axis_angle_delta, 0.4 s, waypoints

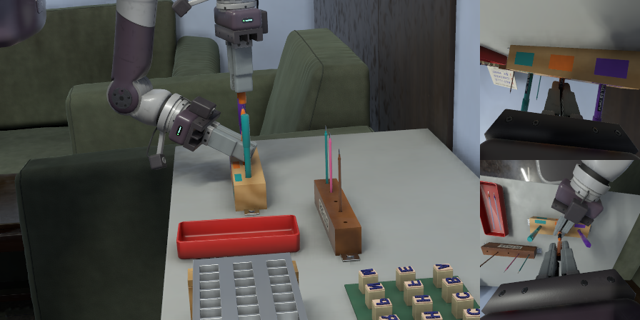R 447 -39 183, 0 0 -100, -11 99 0, 11. L 449 -40 68, 78 -46 -43, 51 86 0, 9. Base. Camera 165 -1286 466, 20 93 -31, 97 -23 -6

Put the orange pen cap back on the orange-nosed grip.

right position: 0.0 0.0 -0.4; rotation: 0.15 0.99 0.00 0.1; gripper: 0.0
left position: 0.0 0.0 0.0; rotation: 0.35 -0.93 0.08 0.1; gripper: 0.0
